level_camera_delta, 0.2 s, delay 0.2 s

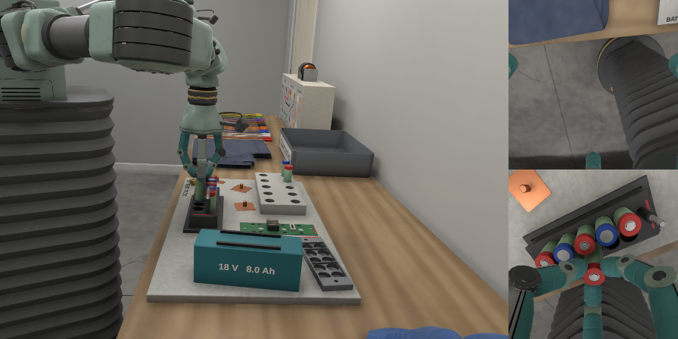R -99 267 797, 0 100 0, -79 0 -62, 15, tips 0 -15 145, 14 8 145, -13 7 146. L -212 48 1218, 0 100 0, 47 0 -88, 142, tips 0 82 147, 71 -41 147, -71 -41 147. Base. Camera 379, 2 30 95, 100 -6 0

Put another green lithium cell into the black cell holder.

R499507500500500500499t500499500i501500500m499500500 L500500500500500500500 B500500500
